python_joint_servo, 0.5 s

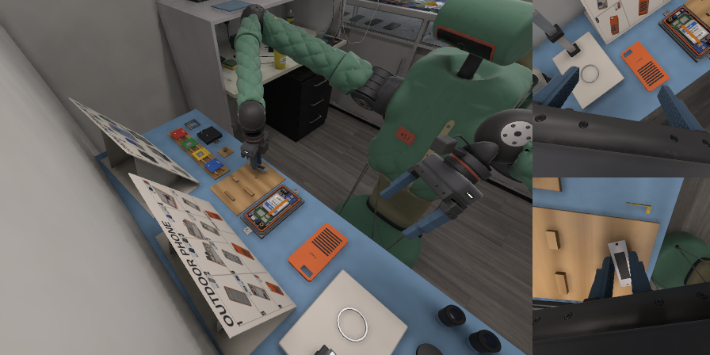R joints -39 114 39 131 102 -76 121, 564 -357 853, 0 0 -100, -92 -39 0, 21. L joints 103 53 -69 142 -100 85 -139, 552 113 1067, 62 -27 -73, -65 -70 -30, 110. Torso joints 459. Base. Camera 914 155 1483, -40 -52 -75, -77 64 -4
right.servo_j([-0.681, 1.981, 0.679, 2.281, 1.782, -1.332, 2.118])
right.gripper.move(0.021)
left.servo_j([1.795, 0.933, -1.212, 2.477, -1.754, 1.490, -2.429])
left.gripper.move(0.110)
torso.move(0.459)
base.move(0.000, 0.000, 0.000)

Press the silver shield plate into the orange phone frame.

right.servo_j([-0.682, 2.061, 0.707, 2.249, 1.842, -1.313, 2.202])
right.gripper.move(0.019)
